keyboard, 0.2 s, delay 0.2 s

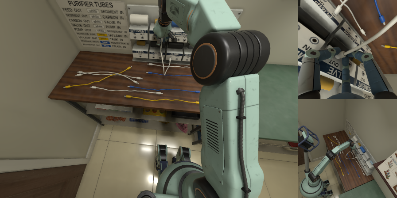R 66 371 626, -4 90 43, -98 4 -19, 11, tips 0 -27 142, 6 3 145, -7 -2 136. Base. Head 6 60. Camera 566, 0 87 50, 100 0 0

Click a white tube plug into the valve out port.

> a2 r21 s17 i1 middle 0 5 4
